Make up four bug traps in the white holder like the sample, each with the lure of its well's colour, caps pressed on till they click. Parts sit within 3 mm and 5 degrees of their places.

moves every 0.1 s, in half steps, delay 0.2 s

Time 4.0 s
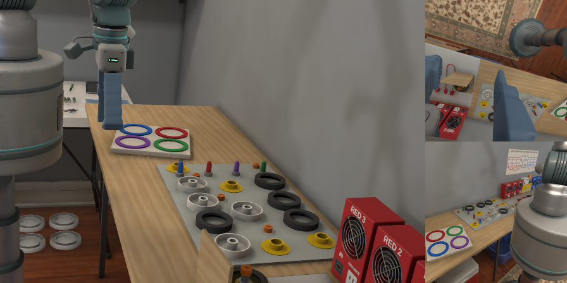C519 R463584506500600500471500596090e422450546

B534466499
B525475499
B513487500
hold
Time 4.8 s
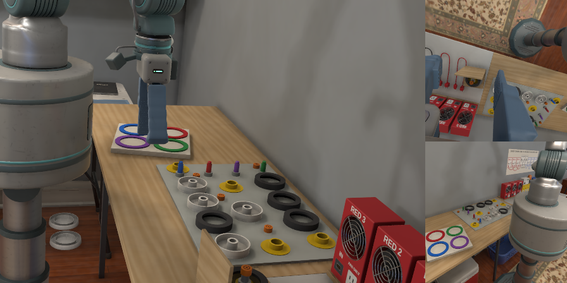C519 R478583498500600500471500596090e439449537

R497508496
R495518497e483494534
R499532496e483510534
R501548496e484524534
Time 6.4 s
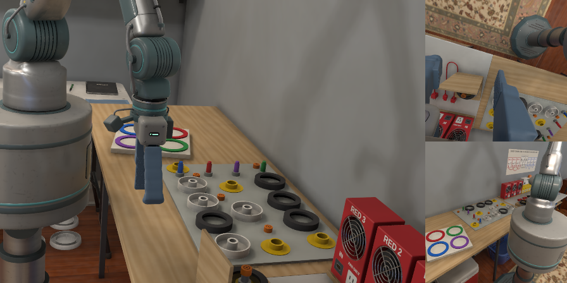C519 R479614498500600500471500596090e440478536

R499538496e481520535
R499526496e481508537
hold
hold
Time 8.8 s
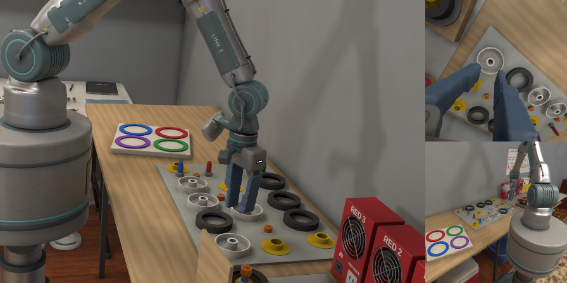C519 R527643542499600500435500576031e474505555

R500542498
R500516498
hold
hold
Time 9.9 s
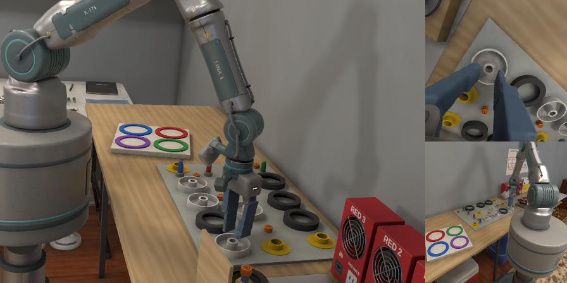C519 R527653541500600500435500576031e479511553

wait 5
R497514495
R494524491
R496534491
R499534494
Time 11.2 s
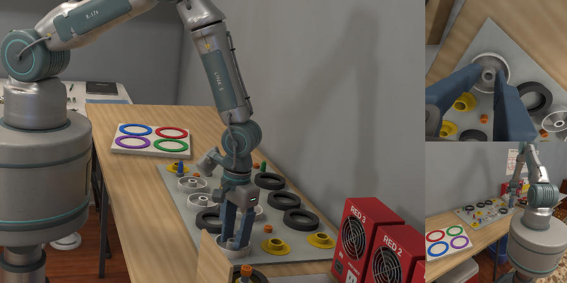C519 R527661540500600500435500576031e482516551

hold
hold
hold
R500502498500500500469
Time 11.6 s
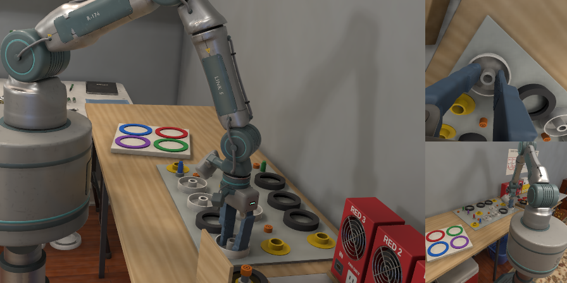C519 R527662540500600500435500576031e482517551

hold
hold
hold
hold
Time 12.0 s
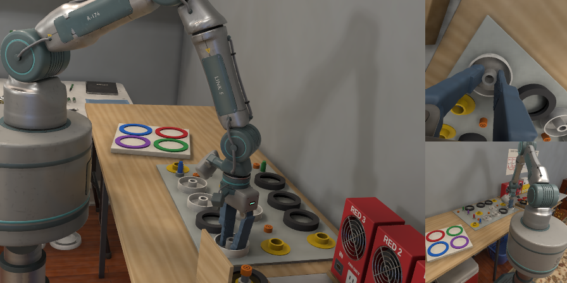C519 R527662540500600500435500576024e482517551

hold
R500478498
R498452500
R494430520
R487430546
R479448578
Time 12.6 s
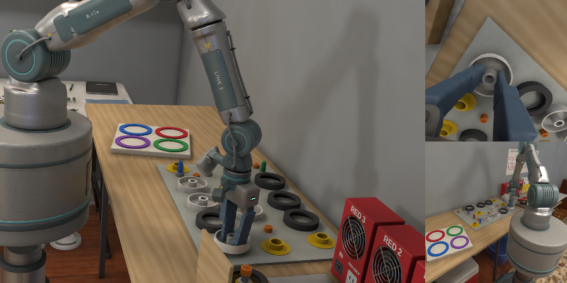C519 R526655541500600500435500576024e479511553

R473470599
R470490612
R468498615
R468502615
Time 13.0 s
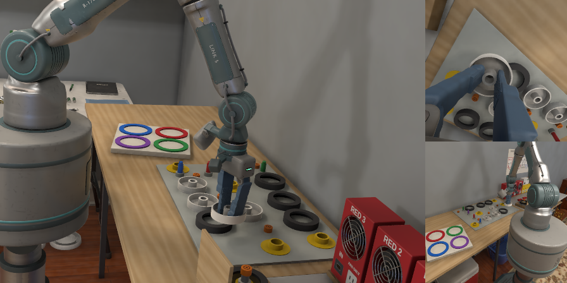C519 R522646557500600499436501576024e474501565

R468502613
R468502613
R470502614
R470502614
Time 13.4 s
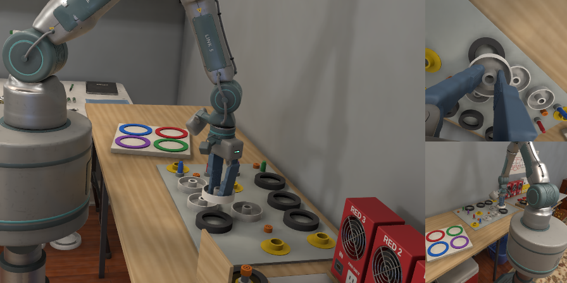C519 R516646581500600499436501576024e472498579

R470502614
R468502615
R468500615
R468500615
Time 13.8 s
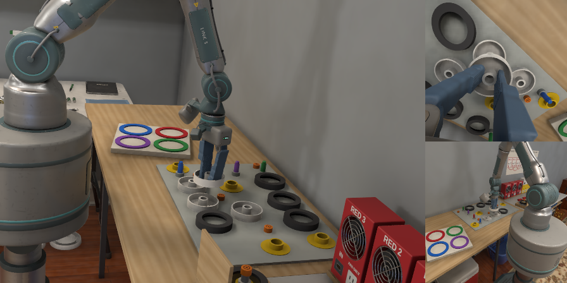C519 R510646604500600498436501576024e469496594

R470500614504498501500
R470502614
R470502614
R469502617
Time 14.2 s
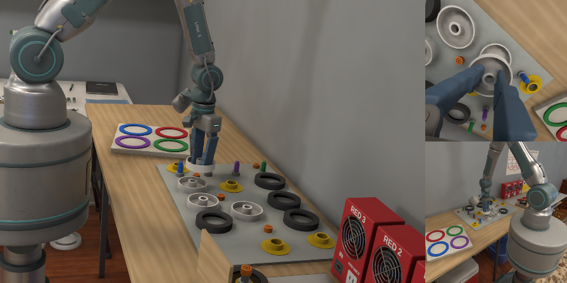C519 R503646627500600499435501576024e465496608

R469500617
R469500617
R470500614
R470502614
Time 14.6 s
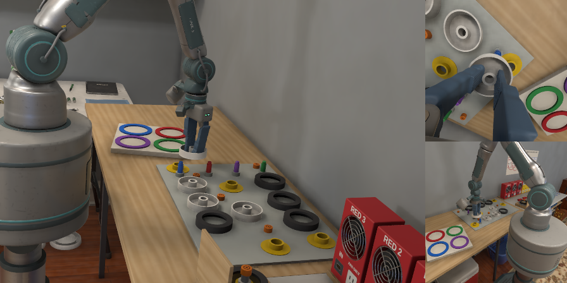C519 R496646653500600499435501576024e459498621

R471502616
R469502617
R469500617
R470500614
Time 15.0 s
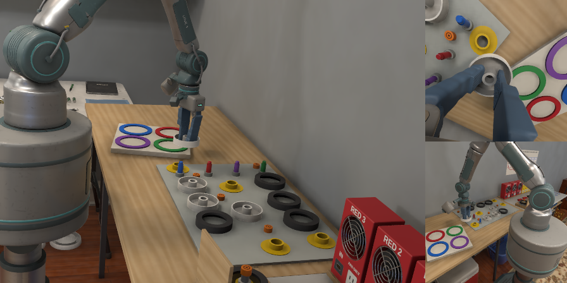C519 R491646674500600499435501576024e454502633

R468500615
R468500615
R468502615
R470506612
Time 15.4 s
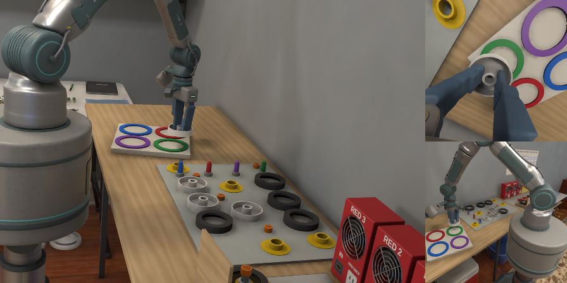C519 R484646697500600499435501576024e448508645

R471514608
R474532593
R478546572
R488544539
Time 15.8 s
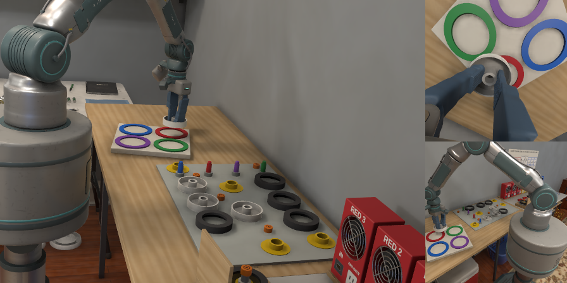C519 R478648720500600499435501576024e444518656

R497530513
R500514498
hold
hold
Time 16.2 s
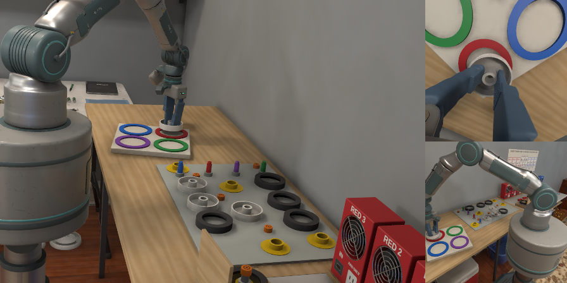C519 R476655728500600500435500576024e444525660

hold
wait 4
R504502489
R506502480
R506504478
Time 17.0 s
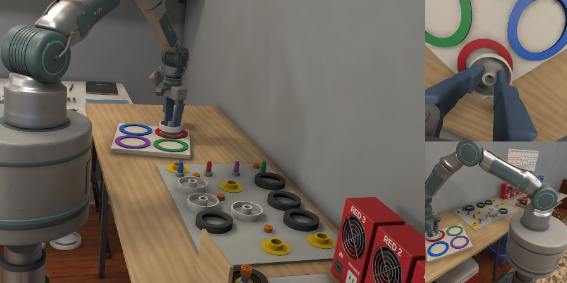C519 R476655728500600500435500576024e444524660

R503504483
R500506490
R501506494
R501508496
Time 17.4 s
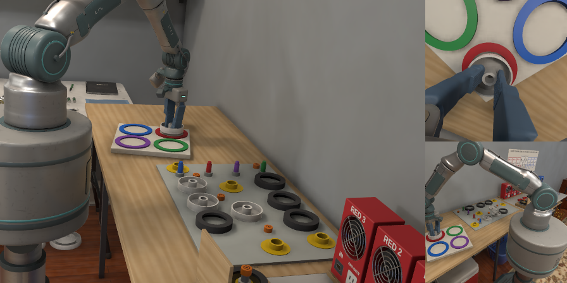C519 R477656725500600500435500576024e445524659

R499508496
R499510496
R499508496
R499506496
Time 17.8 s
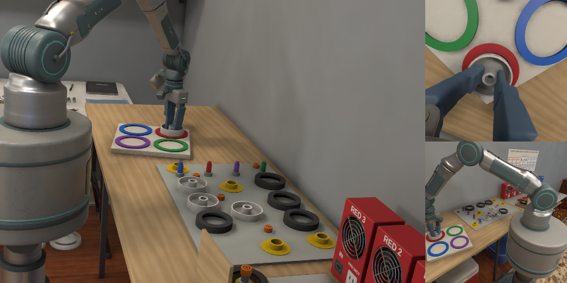C519 R477658725500600500435500576024e446525659

hold
hold
R496502499500500500510
R494502501500500500507
hold
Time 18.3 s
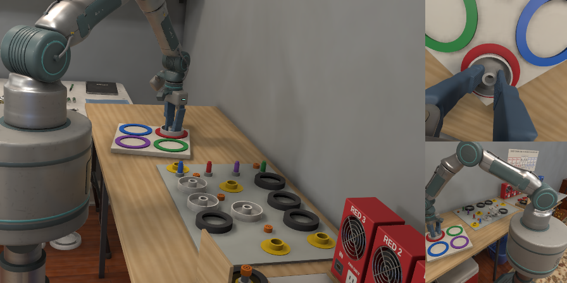C519 R477659725500600500435500576024e446525660

hold
R499500496
hold
hold
hold
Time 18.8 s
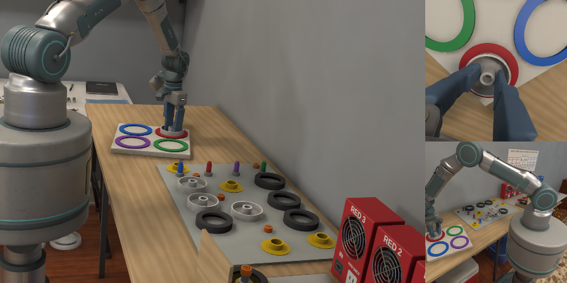C519 R477659725500600500435500576031e446526660

hold
R499476496
R499454496
R499440496
R500446488
R508454460
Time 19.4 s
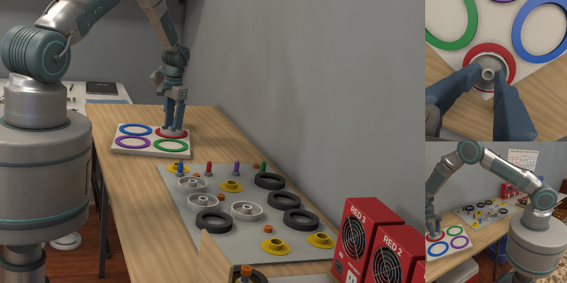C519 R477652725500600500435500576031e444521658

R515464425
R522476399
R523488391
R524496387
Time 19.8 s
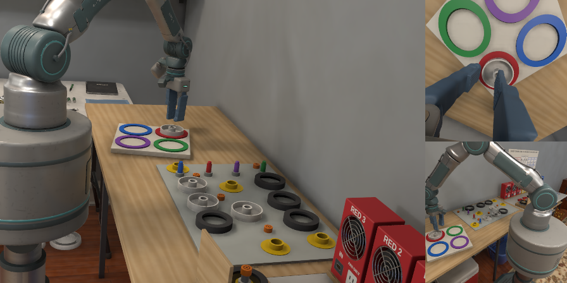C519 R480644713500600500435500576031e445510650

R523500385
R523502385
R523502385
R525500385
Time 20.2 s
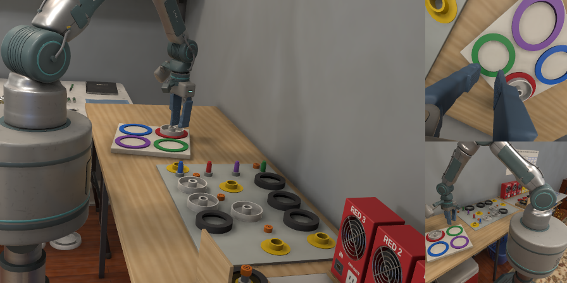C519 R485643691500600501435500576031e449503639

R525500383
R523502383
R523502385
R523502385
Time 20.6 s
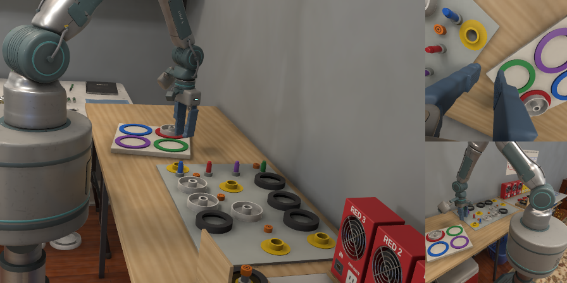C519 R490643668500600501435499576031e454497628

R525502385
R523502385
R523504385
R523512385
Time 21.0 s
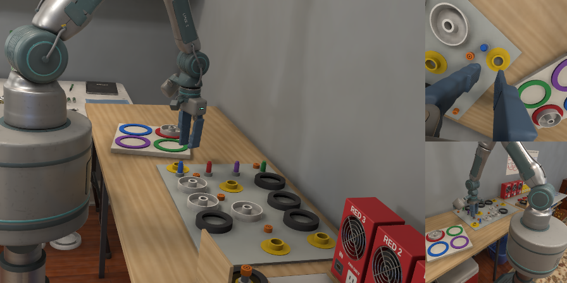C519 R495643646500600501435499576031e459494616

R525524391
R519542412
R512554438
R504550469
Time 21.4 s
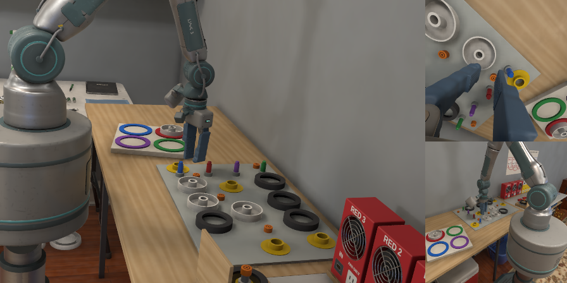C519 R500647625500600501435499576031e466496605

R502534487
hold
hold
hold
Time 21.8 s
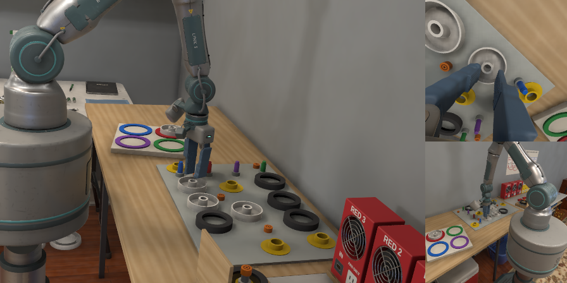C519 R500654622500600500435500576031e471501605

R499502496
hold
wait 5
R498510490
R496520482
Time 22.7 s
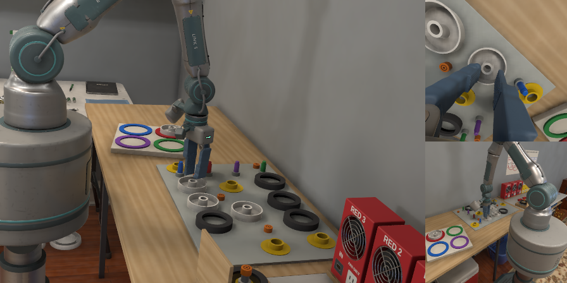C519 R500654622500600500435500576031e471501605

R496528482
R500528488
R499524496
R500518498
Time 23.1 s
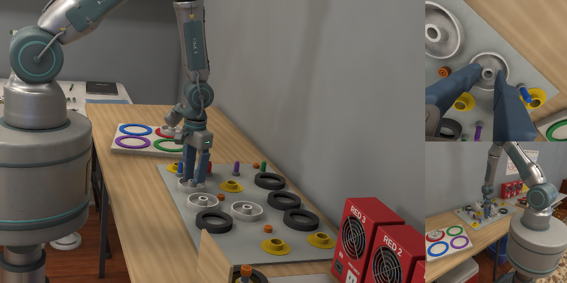C519 R500659620500600500435500576031e474504605

R499514496
R499508496
R499504496
hold
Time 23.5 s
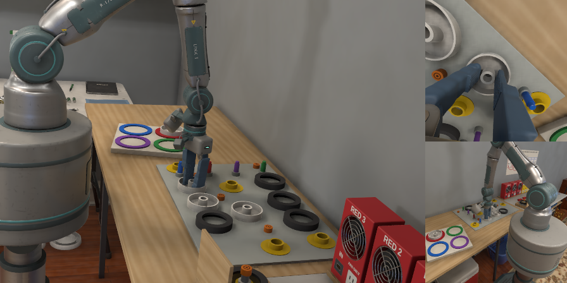C519 R500661620500600500435500576031e476506605

R499502496500502500469
hold
hold
hold
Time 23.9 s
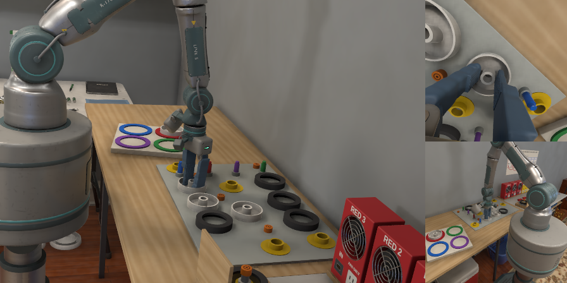C519 R500662620500600499436500577023e476506605

hold
hold
R499478496
R498452500
R491428514
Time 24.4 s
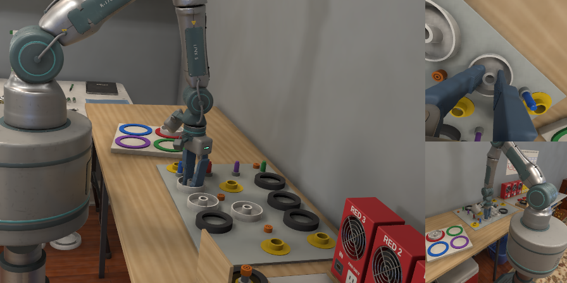C519 R500659620500600499436500577023e475505605

R478428533
R466444562
R454466585
R447486599502498502500
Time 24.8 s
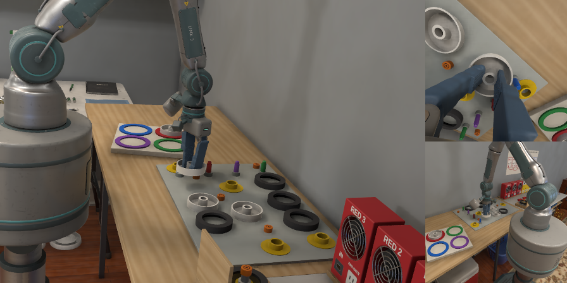C519 R496647626501600499436501577023e464495607

R446494603
R443500601
R446500603
R443502601
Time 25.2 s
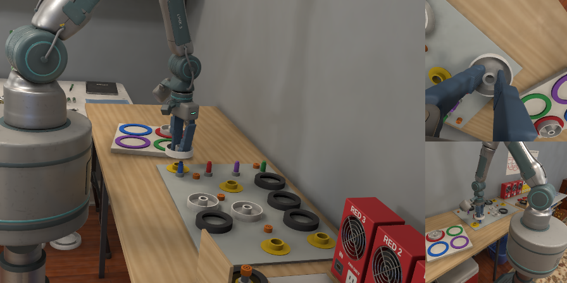C519 R484644649500600499435501576023e455493618

R444502603
R446502603
R446502603
R446502603
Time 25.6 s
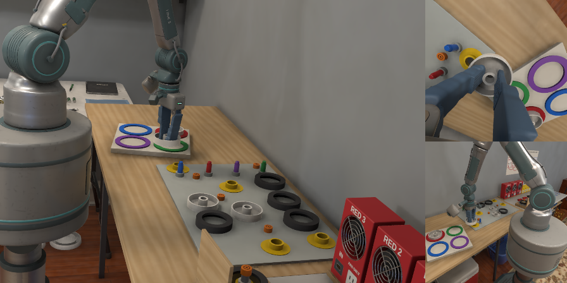C519 R475645667501600499435501576023e447494630

R444502603
R444500603
R443500601
R445502601
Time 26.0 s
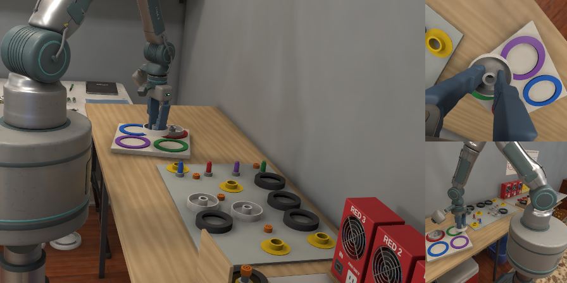C519 R462644691501600499435501576023e439498640

R446504603
R446510603
R447518599502500502500
R455536579
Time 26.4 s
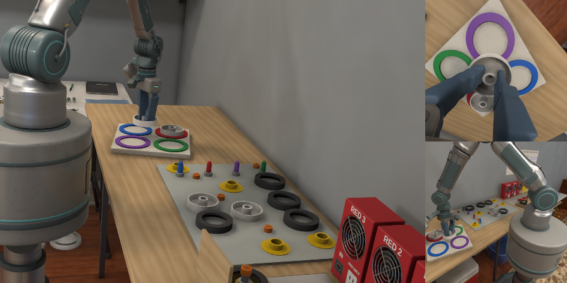C519 R453645709501600499435501576023e431503650

R467550558
R484548530
R494532509
R500514498
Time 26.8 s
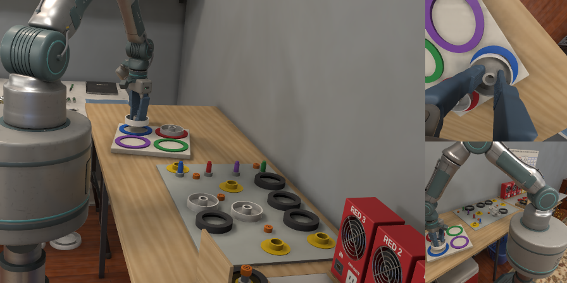C519 R446653722500600499436501576023e428513660

hold
hold
hold
hold
hold
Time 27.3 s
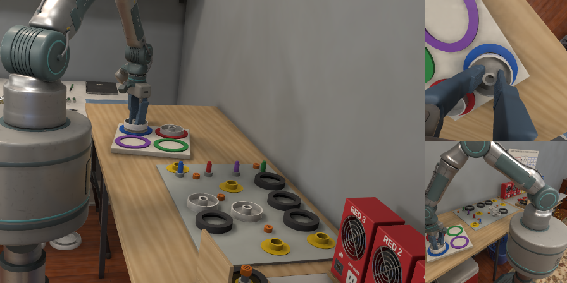C519 R446655723500600500435500576023e428514660

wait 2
R501506496
R501512496
R501514496
R499512496
R499510496
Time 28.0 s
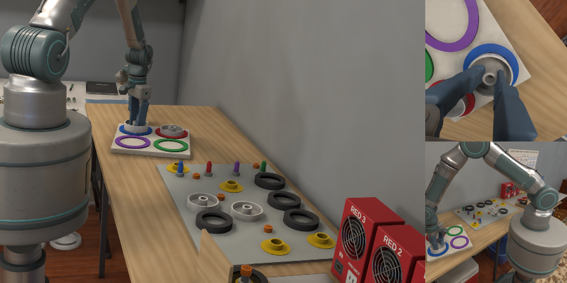C519 R446657722500600500435500576023e429515661

R499508496
hold
R499502496
hold
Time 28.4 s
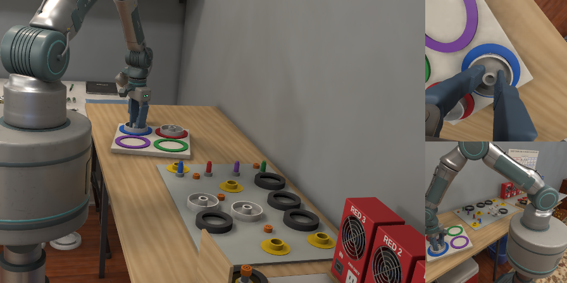C519 R446658722500600500435500576023e429516662

hold
R496502499500500500510
R494502501500500500508
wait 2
R500500498
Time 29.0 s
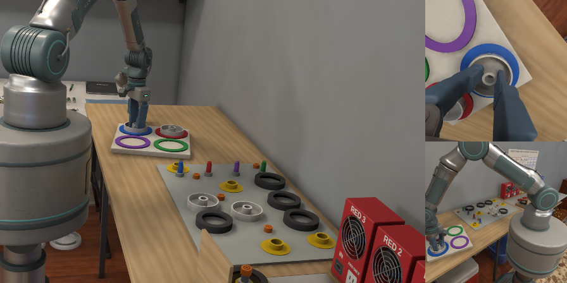C519 R445659723500600499436501576031e428517662

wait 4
R499476496
R499454496
R501440496
R503446487
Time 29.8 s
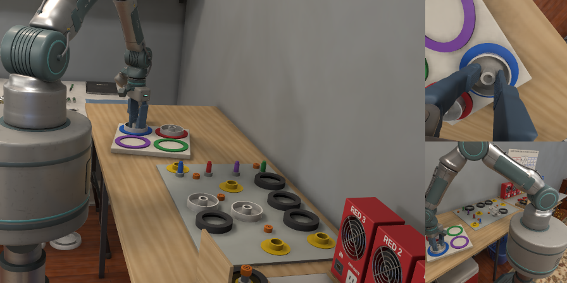C519 R445656723500600500436500576031e428514660

R517454462
R531464430
R544476405
R548488396
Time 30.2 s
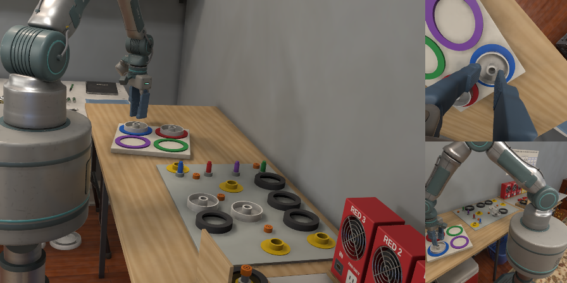C519 R447646719500600500436500576031e429505653

R549498392
R549502390
R549500390
R549500392
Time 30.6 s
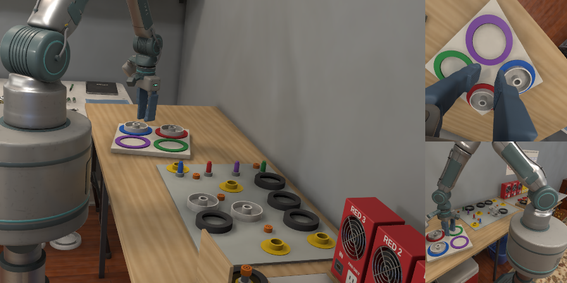C519 R458643696500600500435500576031e435498643

R551502392
R551502392
R551502390
R549500390
